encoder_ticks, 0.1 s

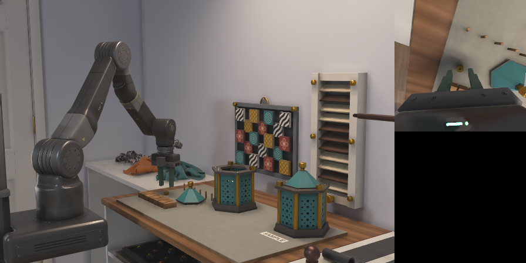R joints -30 49 83 -1 47 3, 549 204 879, 0 -1 -100, 46 -89 1, 38. Torso joints 484. Base. Camera -364 -1486 1325, 53 84 -12, 85 -53 -1
1709,2607,2997,2042,2587,2081,38,484,0,0,2048

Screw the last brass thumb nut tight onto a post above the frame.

1709,2611,2998,2042,2583,2073,38,484,0,0,2048
